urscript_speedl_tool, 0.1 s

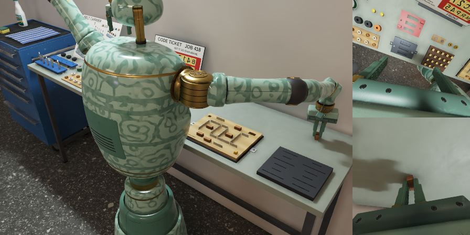R 571 785 1073, 0 100 0, -94 0 34, 13. L -295 458 1538, 0 100 0, 84 0 -54, 110. Base. Camera 1692, -2 54 84, 100 3 0

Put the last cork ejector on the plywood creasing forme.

speedl(in_tool([0.004, 0.011, -0.079, 0.00, 0.00, 0.00]), a=5) # right
rq_move(255) # right
speedl(in_tool([0.000, 0.000, 0.000, 0.00, 0.00, 0.00]), a=5) # left
rq_move(0) # left
set_base([0.000, 0.000, 0.00])
